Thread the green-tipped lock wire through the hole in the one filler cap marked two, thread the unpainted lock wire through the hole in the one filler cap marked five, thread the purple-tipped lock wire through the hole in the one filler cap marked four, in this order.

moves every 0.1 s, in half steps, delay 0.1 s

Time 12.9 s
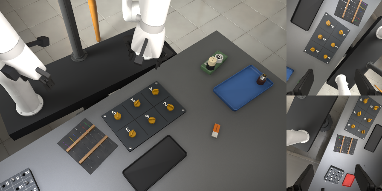C556 R419670380515599505588489454089e327645431 L501682411487599494406490533089e507633521

hold
R502504499500504500500 L506502498
R506510498500508500500 L514506496499500498500
R515524497500522500500 L539520486497500495500
R528544496502540499500 L568536477493502493500
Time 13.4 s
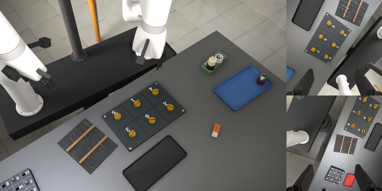C556 R420671380516599504586489451089e327645431 L503682411488599493406491533089e507633521

R539562494502554499500 L598550467491502489500
R547572491502564496500 L611554461488502486500
R548576490501568494500 L618558458488502486500
R548578490503568493460 L620558460488502486500
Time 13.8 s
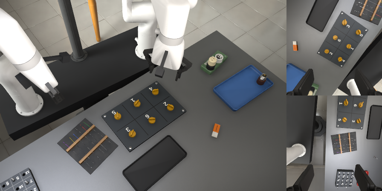C556 R428683378517599499561489421089e330644436 L522692404495599487406500535089e508633518

R548578493504570492460 L621558459487502484500
R549578491503570491460 L618560458487502484500
R548578490503568491460 L618560458487502484500
R548578490505568489464 L621558459487502484500
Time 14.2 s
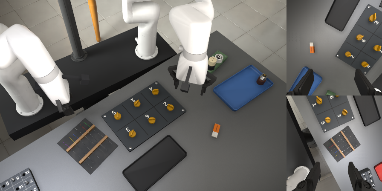C556 R438699376520598493517490402055e336642440 L546704395504598480408511536089e509633510

R548578490506570487500 L617556459487502484500
R549578491505568485500 L607552463488502486500
R546574494505566485500 L581538471490502488500
R543570493506560487500 L553524482
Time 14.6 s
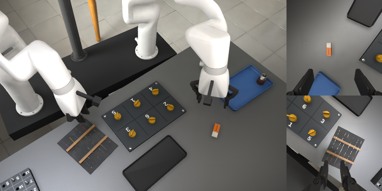C556 R447715374523597487469495405029e345638440 L568715388513596473410522537089e513634498

R533552495502546489500 L525510491495500496500
R521532496502528492500
R511512498499514496500
L499500498
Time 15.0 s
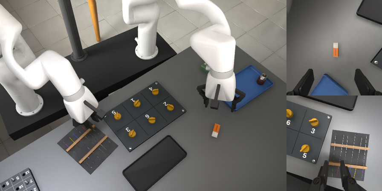C556 R453724373524596483444500417029e353635438 L573717386515595471410525536089e514635493

hold
R500500500
hold
R500500500500500500484
R502502499
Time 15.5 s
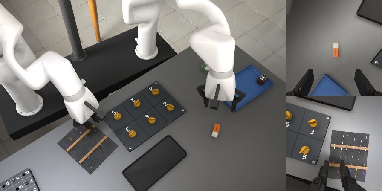C556 R453724373524595483443500418029e354635438 L573717386515594471410526536089e514635494

R505508497500502500500
R508522497500506500500
R509536496500508500500
R507552496500506500500
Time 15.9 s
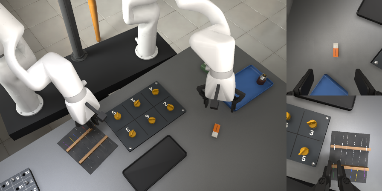C556 R454726373524595482442500419013e355635437 L573717386515594471410526536089e514635494

R507556496500504500500
R504552499
R502540499
R497528499
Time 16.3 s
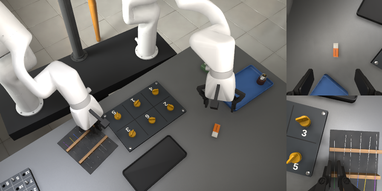C556 R456736372523596482439500421013e362633432 L573717386515594471410526536089e514635494

R500514500499500498500
hold
R500502500
R500502500500500500487
